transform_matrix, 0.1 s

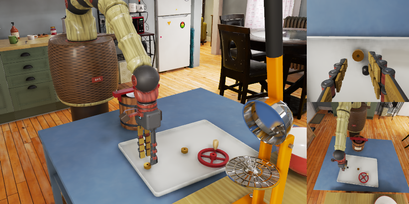R 829 -61 907, 0 0 -100, -100 3 0, 43. Base. Camera 1517 -452 1435, -79 48 -38, 53 85 -3
matrix: -0.028 -1.000 0.003 0.829 -1.000 0.028 0.001 -0.061 -0.001 -0.003 -1.000 0.907; gripper: 0.043
base: 0.000 0.000 0.000

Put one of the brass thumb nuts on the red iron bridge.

matrix: -0.019 -1.000 0.001 0.828 -1.000 0.019 0.001 -0.067 -0.001 -0.001 -1.000 0.893
